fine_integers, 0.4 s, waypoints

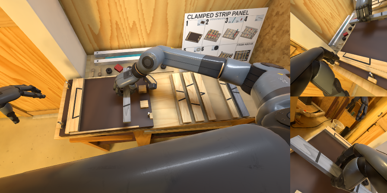R 431 8 109, -1 5 -100, 10 99 5, 27, tips 17 25 123, 26 69 124, 6 69 124, -14 68 121. L 400 378 189, 1 0 -100, -78 62 -1, 96, tips 17 13 122, 29 -106 123, 6 -107 125, -18 -107 121. Base. Head -12 63. Camera 112 -13 675, 44 -9 -89, -21 -98 0
43067,808,10861,-1574,-31275,-714,2722,1718,2502,12343,2552,6882,12430,560,6866,12441,-1448,6832,12127,40049,37812,18854,-13648,28190,-55,9600,1687,1264,12196,2906,-10598,12349,560,-10690,12459,-1799,-10700,12100,0,0,0,-2087,11024

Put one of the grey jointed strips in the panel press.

44833,15783,9590,-1604,-31313,-797,1222,1805,4011,11971,2452,6143,12250,560,6457,12310,-1410,6601,12072,40024,37812,18856,-13649,28194,-72,9600,1684,1261,12197,2906,-10595,12350,560,-10687,12460,-1799,-10704,12098,2,-2,-5,-2111,10995
